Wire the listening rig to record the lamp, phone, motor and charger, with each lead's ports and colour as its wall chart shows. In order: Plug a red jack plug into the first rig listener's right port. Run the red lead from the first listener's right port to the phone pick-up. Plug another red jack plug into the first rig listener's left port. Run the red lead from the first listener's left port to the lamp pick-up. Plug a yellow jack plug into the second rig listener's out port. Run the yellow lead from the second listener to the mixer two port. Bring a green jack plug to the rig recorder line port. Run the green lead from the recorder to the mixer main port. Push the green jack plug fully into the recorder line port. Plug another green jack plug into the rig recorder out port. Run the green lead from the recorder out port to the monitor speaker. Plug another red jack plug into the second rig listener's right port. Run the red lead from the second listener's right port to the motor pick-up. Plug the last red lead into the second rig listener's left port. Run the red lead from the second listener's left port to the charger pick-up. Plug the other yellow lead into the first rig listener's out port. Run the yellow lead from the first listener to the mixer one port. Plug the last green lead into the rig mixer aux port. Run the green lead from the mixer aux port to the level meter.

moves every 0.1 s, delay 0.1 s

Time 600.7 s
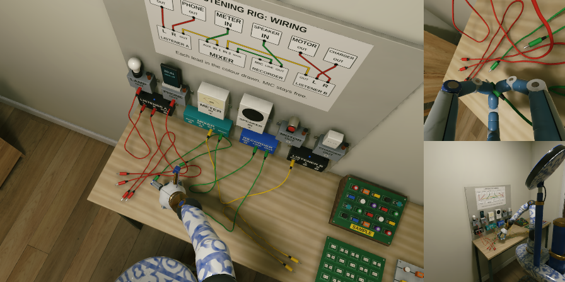C568 R464802329461577551571560463009t500489630i512504631m488505632e507699241

R544475515511526494500i487497491m512496491
R545475516510527493500t500503499i486496490m513495490
R545475516508527493500m514495490
R543475516506526492500i485496489m515495489
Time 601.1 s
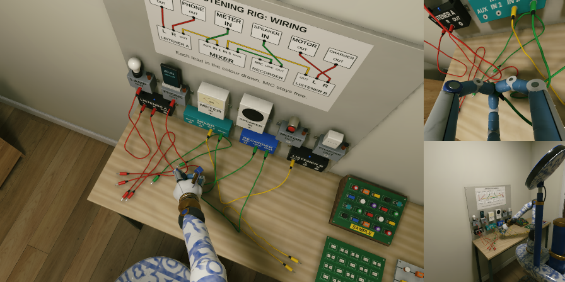C568 R485791336493569572558562447008t500490630i512504631m488505632e500694231

R544477516503526493500i485497489
R544475517502526493500
R543471519502525494500t500501500i485499489e473497517
R541471518502524496500
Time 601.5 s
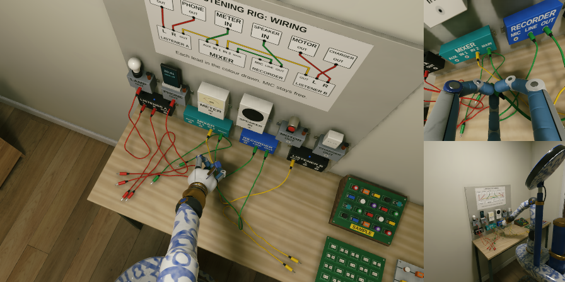C568 R505780343528564572540560431007t500491629i512502631m488506632e479688237

R540476517500523498500i484500489
R537478518500521500500m515494488
R531481518501517500500t500501501
R524484518501513500500i484501489m515493488
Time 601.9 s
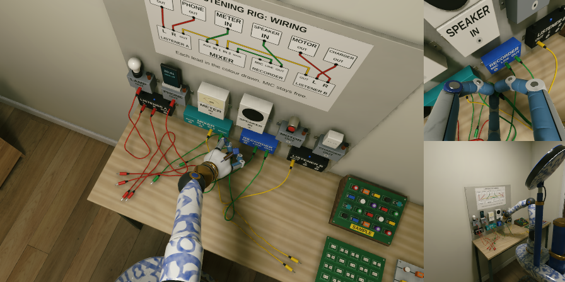C568 R523769350552562559517560422007t500491629i511502631m488506632e487690243

R515488517502508500500
R509491515503504500500t500500501
R505494509i483501489
R502498503501500499500
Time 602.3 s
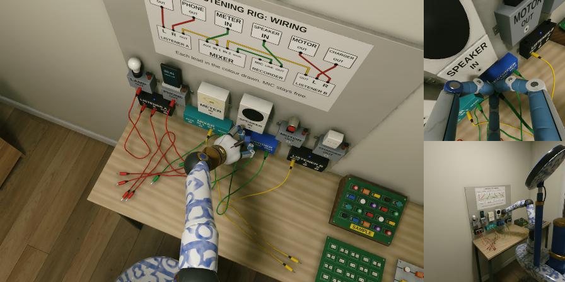C568 R531764357559561553506562421007t500491629i511503631m488506632e495695249

hold
hold
hold
R500498502504502498500t500499501i482502488m515493487
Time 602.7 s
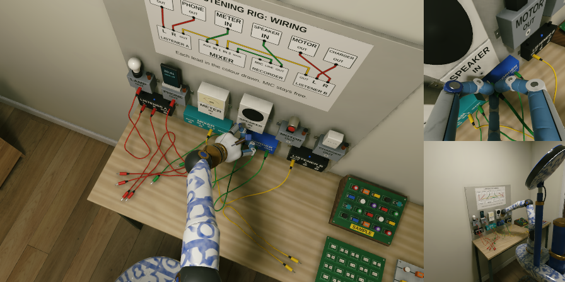C568 R532763358559560553507562422007t500491630i511503631m488506632e495695250

R501497503508505496500t500499502i483502489m514493488e502502504
R501496504510506495500i483503489
R501496504509505496500t500499502i484503490m514494488e505504506
R500498503506503497500e505504504
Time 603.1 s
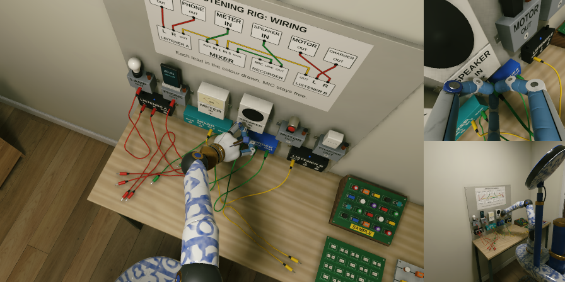C568 R532762359565552555505569428008t500490631i511503631m487506632e496696251

Ri485502490
hold
Ri486499491m516496488
Rt500501500i488496491m517498489
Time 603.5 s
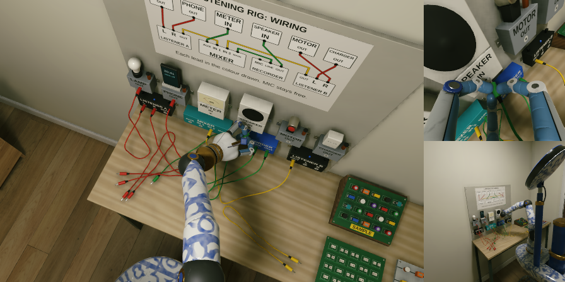C568 R532761360568547556505573432009t500489632i509508631m486503631e497697252

Rm517499489
Rt500501499i489495491m517500489
Ri489494491
hold
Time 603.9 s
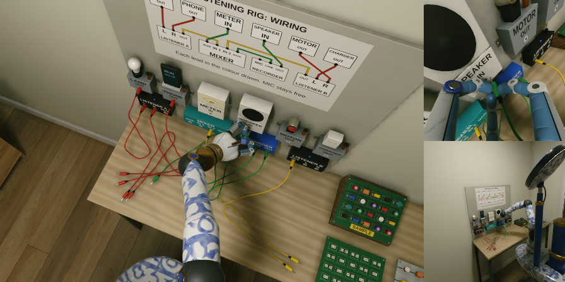C568 R532761360568547556506573432009t500489632i509509631m487502631e497697252

R501500500496492502500m517501489
R502501501490477504500i489494491
R503499502490475503500
R502498504496486501500i488493491m516502490
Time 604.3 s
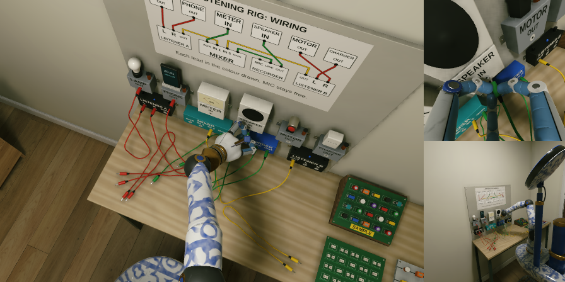C568 R532762361557554562514568428009t500489631i510508631m487502631e498696248

R501499505i488493491
R501499504
R501499502m516503490
hold
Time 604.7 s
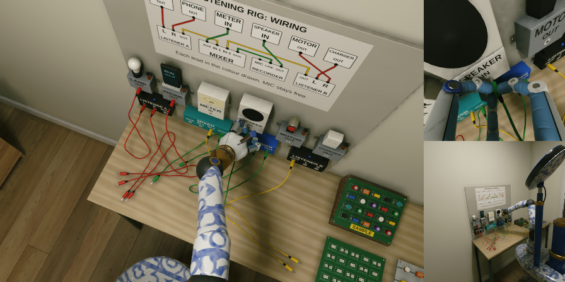C568 R533762362549557566522565427009t500489631i510508631m487503630e500696245

Ri488492490
hold
R501500502m516503491
hold
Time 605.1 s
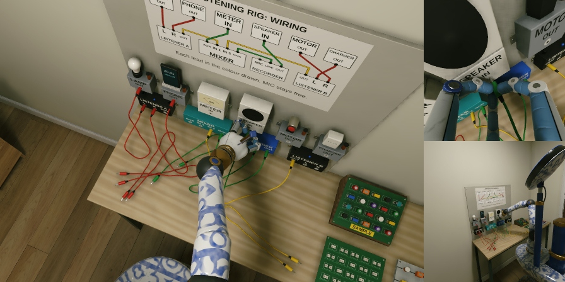C568 R533761362549557566522565428009t500489631i511508631m488503630e500696245

hold
hold
R500499496503499500500
R499499492506498499500e487491490
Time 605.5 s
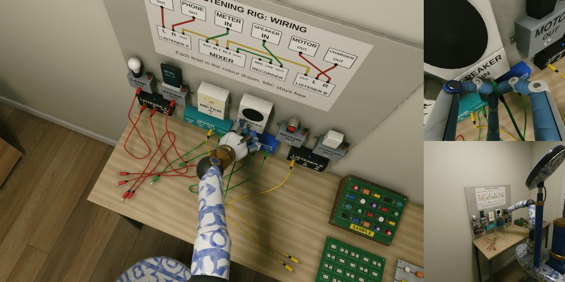C568 R533762362549557566522565428009t500489631i512508631m488504630e500696245

R498500492504498499500i487493490
Rm514499491
Rm513497491
Ri485496490
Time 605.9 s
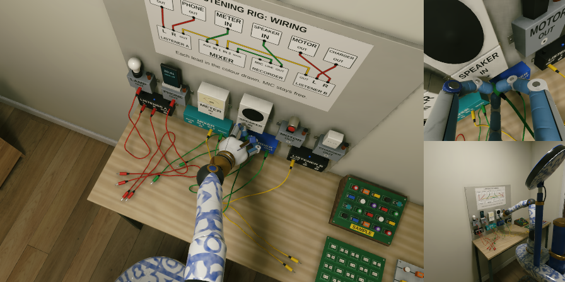C568 R532761360548553570525569432009t500489631i513504631m491508631e496694243

Ri484497489m512496491
hold
Ri485498490
Rm512496491
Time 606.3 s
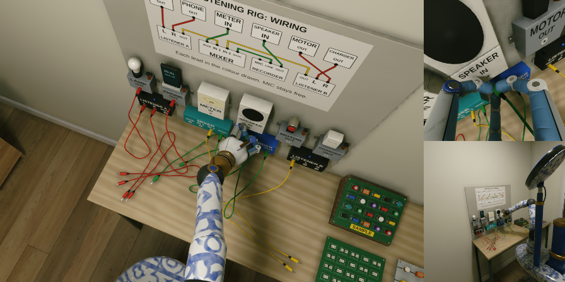C568 R532761360548553570525569432009t500489631i513504631m490508631e497694243

hold
hold
hold
Rm511495491
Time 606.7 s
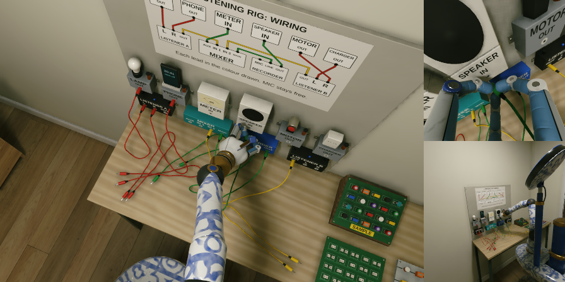C568 R532761360548553570525569432009t500489631i513504631m490508631e497694243

Ri484499489
R501501502503513499500
R502501504508531498500i484499489
R500500505508529498500
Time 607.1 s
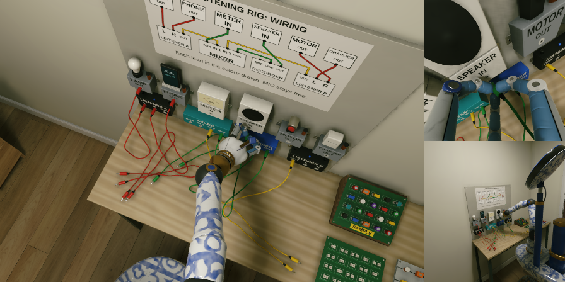C568 R533761360553551567520570431009t500489631i512504631m489507631e497694245

R500500504
R502499502501504499500
R502499503500501499500m512495491
Ri484499489
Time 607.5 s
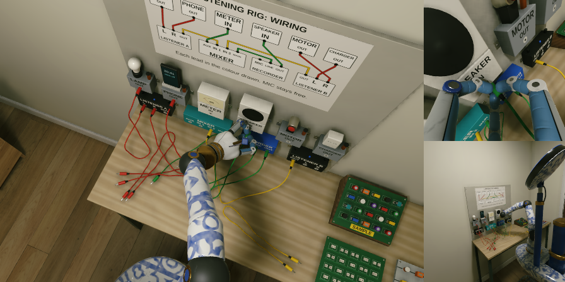C568 R534761361570546555503575433009t500489631i512505631m489507631e500699254

Rm512495492
hold
hold
hold
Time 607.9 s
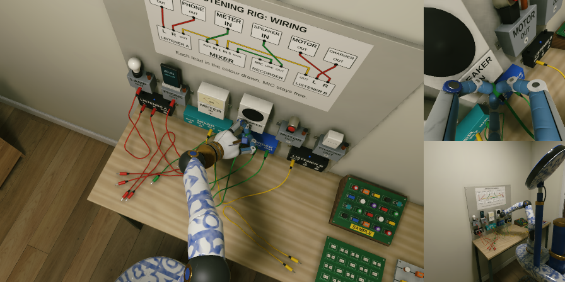C568 R534761362570545555504574433009t500489631i511505631m488507631e500699255

R501500501504497498500e497498496
R501500501507494497500
R501500500508493497500t500500501i485499490m513495491
R501500500508494497500i485498490
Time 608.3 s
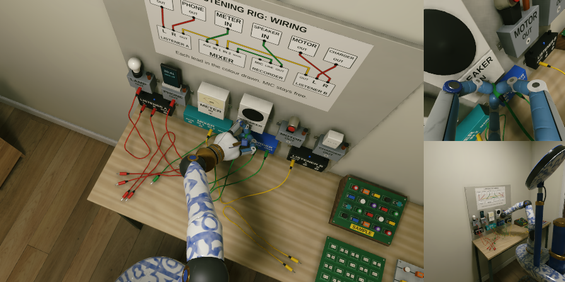C568 R534761362569541560509578438009t500489631i511506631m488507631e499698253

R500500502506497498500
R500500503502499499500
R501499504
Rt500501500
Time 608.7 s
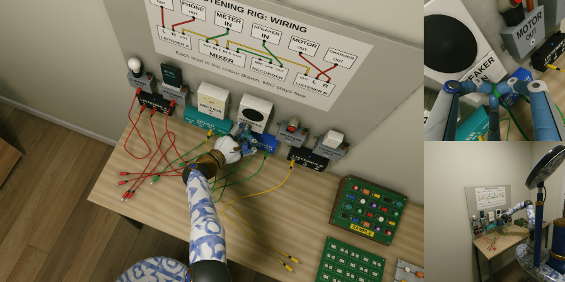C568 R534761362567533566514582445009t500489632i511507631m488507631e501698252

R502501503
R503502503
Ri487496491m514496491
R502500503
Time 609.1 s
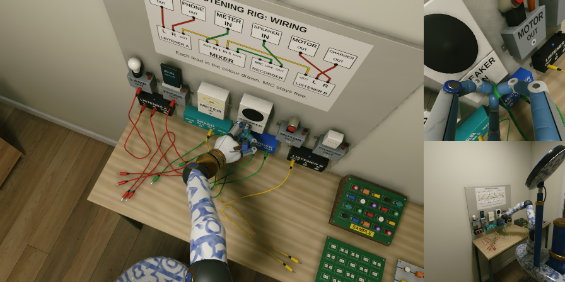C568 R534761363567533566514582445010t500489631i510508631m487507631e501699252

hold
Ri487495491
hold
hold
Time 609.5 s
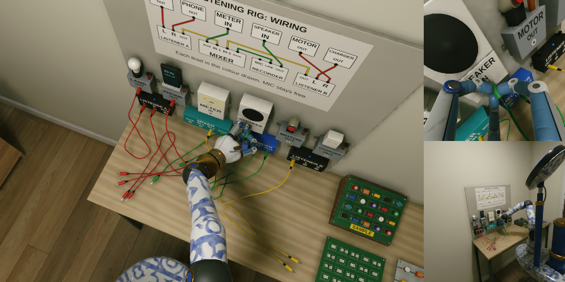C568 R534761363567533566514582445010t500489631i510508631m487507631e501699252

hold
hold
hold
hold
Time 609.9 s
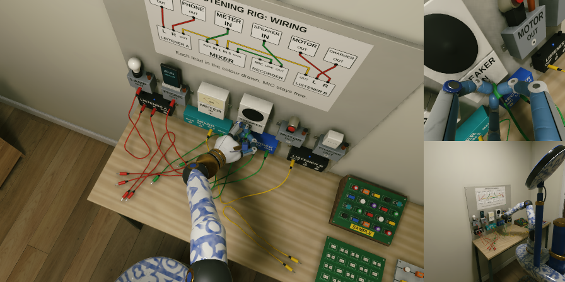C568 R534761363567533566514582445010t500489631i510508631m487507631e501699252

hold
R501500500
R499501496i488494491m515497490
R498503494m515497490
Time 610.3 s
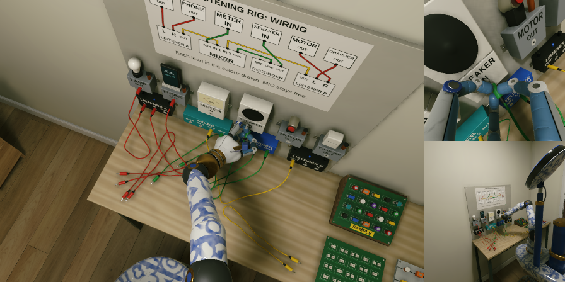C568 R534761363567533566514582445010t500489631i510508631m487507631e501698252

R497504494
R499503496
Rt500502499
hold
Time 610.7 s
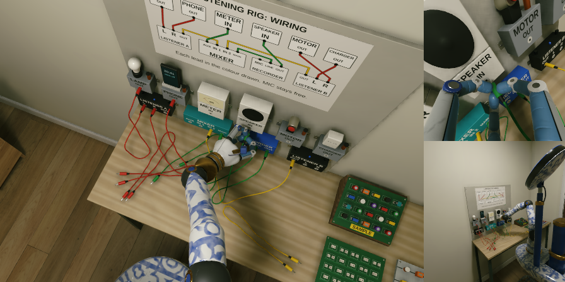C568 R533762360567533566514582444009t500488632i511507631m488506631e500698251

hold
R500500500498497501500e495496496
R500500499496494501500
R499499498495492500500
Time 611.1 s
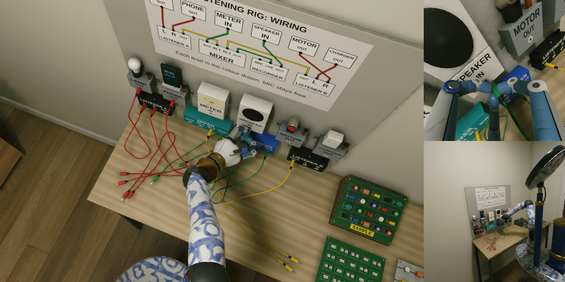C568 R533762360564536568516580443009t500488632i511507631m488506631e499697249

R499499499494492500500
R500499500494493501500
R500499499495493501500
R500499499495493500500
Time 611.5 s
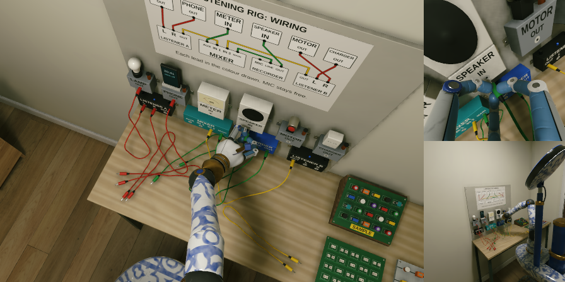C568 R533762360557542571522576439009t500488632i511507631m488506631e497695246

R500499499495493500500i487495491
hold
hold
hold
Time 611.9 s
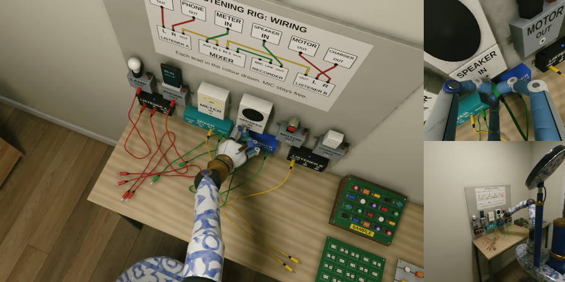C568 R533762360551545573526573437009t500488632i511506631m488506631e496694244

Rt500502498
R500500500
hold
hold
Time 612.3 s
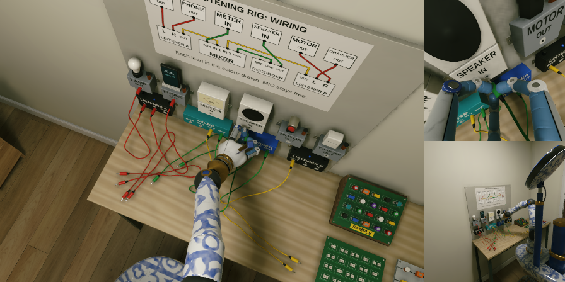C568 R533762360551545573526573437009t500488631i511506631m488506631e496694244

Rt500502500
hold
R501499501
R502499502
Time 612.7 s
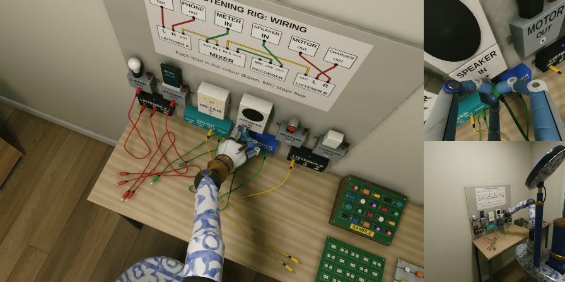C568 R533762360551545573526573437009t500489632i511506631m489507631e496694244

R502499502
R501499502
hold
R501500501
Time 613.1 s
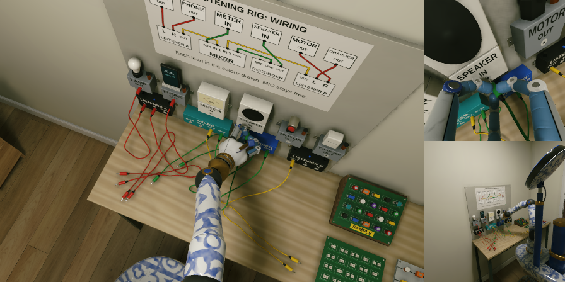C568 R533762361551545573526573437009t500489632i511506631m489507631e496694244

hold
R500500500
Ri486497491
hold
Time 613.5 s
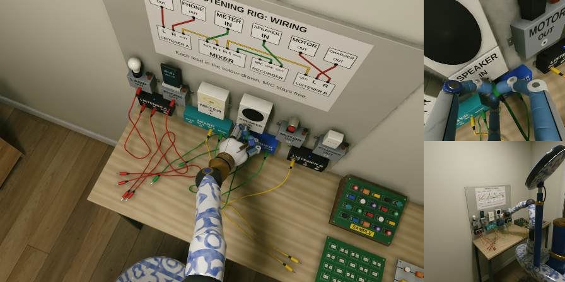C568 R533762361551545573526573437009t500489632i511506631m489507631e497694244

hold
Rt500501499
hold
R501499502i486497490
R502499504
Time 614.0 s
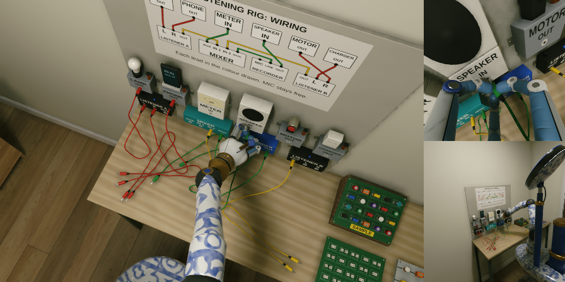C568 R533762361551545573526573437009t500489631i511506631m489507631e497694244

R501500503500502500500
R500500502500503500500
R499500503500505500500
Rm513497491
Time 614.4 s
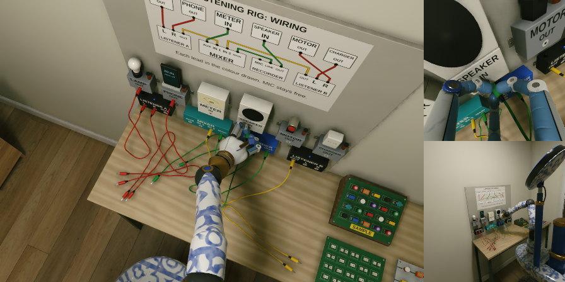C568 R534762362553545572525573436009t500489631i511506631m489507631e498695246

R500500502500502500500m513497492
R500499500i486497491
hold
Ri486497490
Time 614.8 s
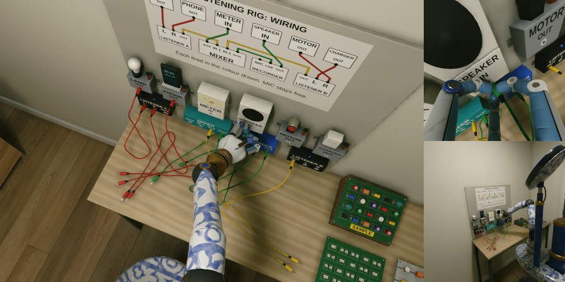C568 R534762363556545570522573435009t500489631i511506631m489507631e498696247

hold
hold
R499500501505502499500
R498499502510503498500e505503505
R498499503510501498500m513496491
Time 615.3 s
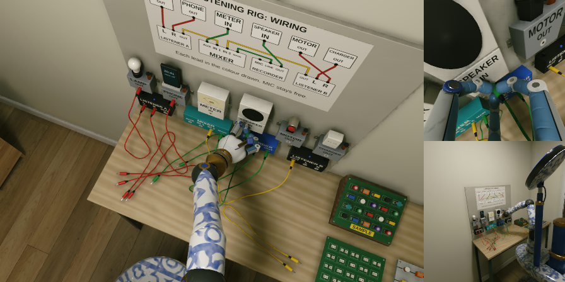C568 R534762363557543570522574437008t500489631i511506631m489507631e498696248

R499499502509497497500t500504496i489495493m510494493
R501499501508495497500
R501499501507495497500
R500499502505497498500
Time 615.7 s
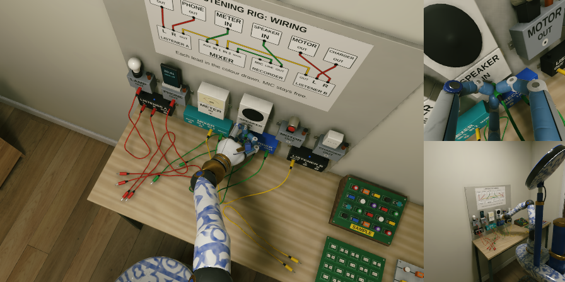C568 R533762363556531577526581448007t500491629i511505631m488506631e502698248

R501499504t500502499
R501499504m511495493
R501499504
R501500503
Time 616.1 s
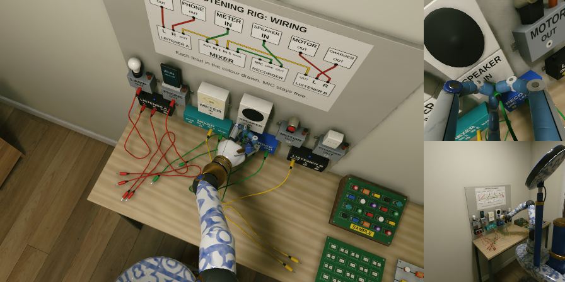C568 R533761364555527579529583452007t500491629i512504631m488506631e505699247

R502501502i488496492
R502501503
R501500503
Rt500501500
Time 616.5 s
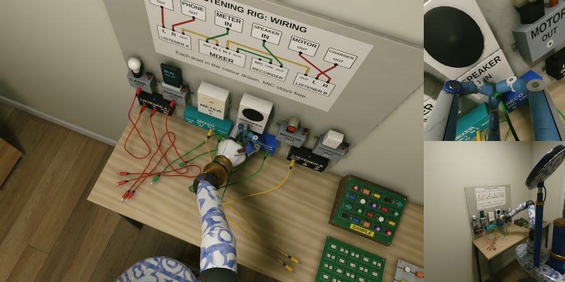C568 R534761364555527579529583452007t500491628i512504631m488506631e506699248

hold
hold
R501499501503496500500i494498496m506498496
R501499500506493500500t500501500i499500500m501500500
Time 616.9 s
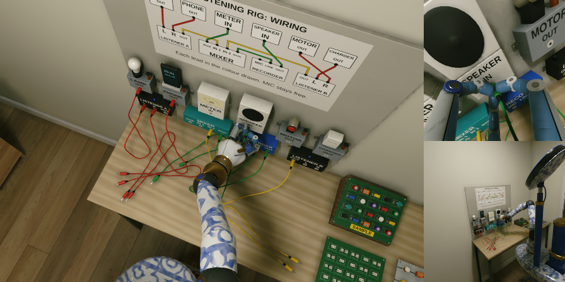C568 R534761364555527579529583452007t500491629i512504631m488506631e506699248

R501500499508494504500t500499500i501500500m499500500e518509491
R501500500511495508500t500498500i502501500m499501500
R501500499514496512500t500496500i502502500m498501500
R502500499516497515500e533525488
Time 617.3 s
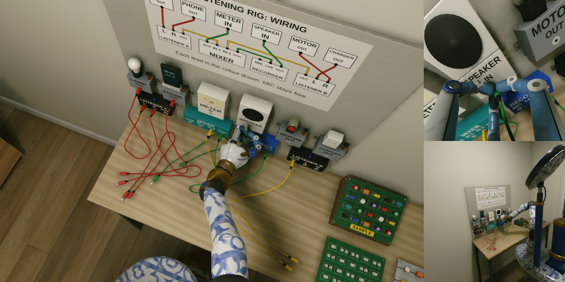C568 R533761365546520586527590465009t500491629i513505631m487506631e514703244

R501500498516497516500i501501500
R501501497515497516500
R501502497511498513500
R500501499507499508500
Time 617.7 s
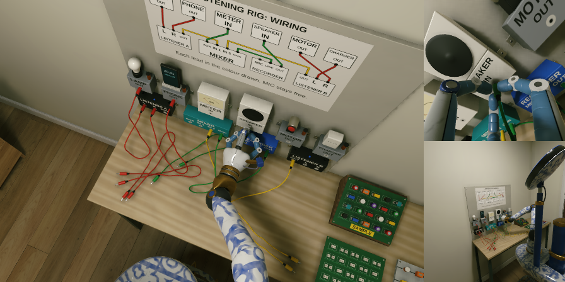C568 R534761364539509591505599488013t500488629i514506631m485507631e528715239

hold
R500501499501500501500t500499501
Rt500497503i501501501m500501501
Rt500496503i501502501
